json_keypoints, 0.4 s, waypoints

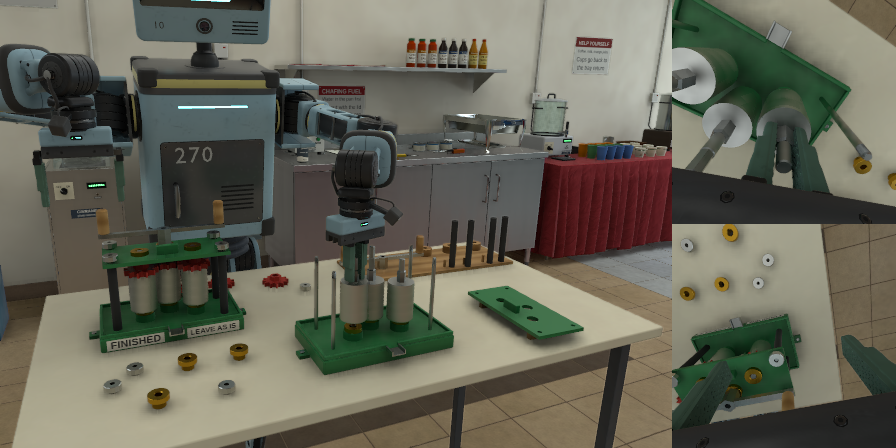R 443 -303 327, 0 0 -100, -1 -100 0, 110. L 587 165 166, 0 0 -100, 26 -97 0, 16. Base. Camera 1473 -272 540, -88 39 -27, 40 91 1
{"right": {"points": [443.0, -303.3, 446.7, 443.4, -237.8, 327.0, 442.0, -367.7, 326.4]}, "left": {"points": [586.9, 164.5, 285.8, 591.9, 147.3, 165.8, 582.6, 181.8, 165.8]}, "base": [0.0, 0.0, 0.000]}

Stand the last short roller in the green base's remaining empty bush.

{"right": {"points": [442.2, -303.6, 446.9, 442.7, -237.9, 327.3, 441.3, -367.9, 326.6]}, "left": {"points": [585.9, 164.1, 274.9, 588.9, 154.5, 154.9, 583.7, 173.8, 154.9]}, "base": [-0.1, 0.1, 0.000]}
